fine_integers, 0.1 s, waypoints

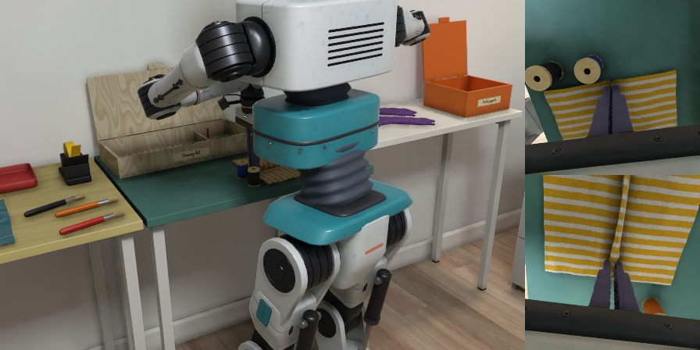R 312 -276 14, 0 0 -100, 98 -20 0, 6. L 352 -72 14, 1 0 -100, 98 -20 1, 2. Base. Camera -813 889 580, 71 -60 -36, -65 -76 -2
31190,-27574,1392,-24293,-19914,-90,649,35201,-7215,1393,24291,19827,48,232,0,0,0

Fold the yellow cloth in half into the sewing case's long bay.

31862,-26787,8343,-24341,-19852,4,534,35878,-6492,8352,24268,19917,-15,0,0,-2,-1
